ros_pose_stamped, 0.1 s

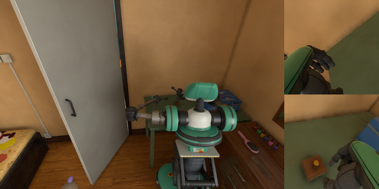R 648 8 95, 19 16 -97, 67 -74 1, 15, tips 15 25 124, 16 67 125, 6 43 75, -10 40 66, -21 39 60. L 536 284 137, 27 2 -96, -96 -8 -27, 48, tips 15 -15 124, 21 -78 126, 4 -78 125, -12 -79 122, -27 -81 109. Base. Camera -751 379 1080, 84 3 -54, 2 -100 -3
right_pose: {position: {x: 0.6482, y: 0.0082, z: 0.0954}, orientation: {x: -0.924, y: -0.359, z: -0.121, w: 0.042}}
right_gripper: {position: 0.0149}
right_thumb: {thumb_x: 0.0153, thumb_y: 0.0255, thumb_z: 0.1240}
right_index: {index_x: 0.0155, index_y: 0.0675, index_z: 0.1252}
right_middle: {middle_x: 0.0062, middle_y: 0.0433, middle_z: 0.0746}
right_ring: {ring_x: -0.0098, ring_y: 0.0398, ring_z: 0.0664}
right_little: {little_x: -0.0213, little_y: 0.0394, little_z: 0.0598}
left_pose: {position: {x: 0.5364, y: 0.2835, z: 0.1368}, orientation: {x: -0.728, y: 0.671, z: -0.094, w: 0.102}}
left_gripper: {position: 0.0482}
left_thumb: {thumb_x: 0.0152, thumb_y: -0.0149, thumb_z: 0.1244}
left_index: {index_x: 0.0211, index_y: -0.0778, index_z: 0.1257}
left_middle: {middle_x: 0.0043, middle_y: -0.0785, middle_z: 0.1253}
left_ring: {ring_x: -0.0125, ring_y: -0.0787, ring_z: 0.1219}
left_little: {little_x: -0.0272, little_y: -0.0807, little_z: 0.1094}
base: {forward: 0.0000, left: 0.0000, turn_left: 0.000}

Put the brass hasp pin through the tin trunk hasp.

right_pose: {position: {x: 0.6557, y: 0.0085, z: 0.0920}, orientation: {x: -0.924, y: -0.360, z: -0.122, w: 0.042}}
right_gripper: {position: 0.0156}
right_thumb: {thumb_x: 0.0154, thumb_y: 0.0253, thumb_z: 0.1240}
right_index: {index_x: 0.0154, index_y: 0.0678, index_z: 0.1252}
right_middle: {middle_x: 0.0062, middle_y: 0.0431, middle_z: 0.0745}
right_ring: {ring_x: -0.0098, ring_y: 0.0399, ring_z: 0.0656}
right_little: {little_x: -0.0211, little_y: 0.0395, little_z: 0.0598}
left_pose: {position: {x: 0.5363, y: 0.2834, z: 0.1368}, orientation: {x: -0.728, y: 0.671, z: -0.094, w: 0.102}}
left_gripper: {position: 0.0481}
left_thumb: {thumb_x: 0.0153, thumb_y: -0.0150, thumb_z: 0.1244}
left_middle: {middle_x: 0.0043, middle_y: -0.0786, middle_z: 0.1253}
left_little: {little_x: -0.0273, little_y: -0.0808, little_z: 0.1094}
base: {forward: -0.0001, left: 0.0000, turn_left: 0.000}
